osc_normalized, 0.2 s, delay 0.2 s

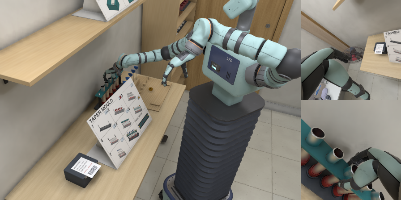R 421 -576 125, 1 -5 -100, 63 -77 4, 40, tips 13 12 105, 18 64 106, 4 65 105. L 440 113 551, 0 0 -100, -100 0 0, 81, tips 13 10 103, 18 -89 104, 3 -90 105. Base. Camera 949 743 1067, -43 -67 -61, -86 51 5

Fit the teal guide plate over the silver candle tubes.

[0.005, 0.001, -0.006, 0.000, 0.000, 0.000, 0.38, 0.000, 0.000, 0.000, 0.000, 0.000, 0.000, 0.000, 0.000, 0.000, 0.000, 0.000, 0.000, 0.000, 0.000, 0.000, -1.00, 0.000, 0.000, 0.000, 0.000, 0.000, 0.000, 0.000, 0.000, 0.000, 0.000, 0.000, 0.000]
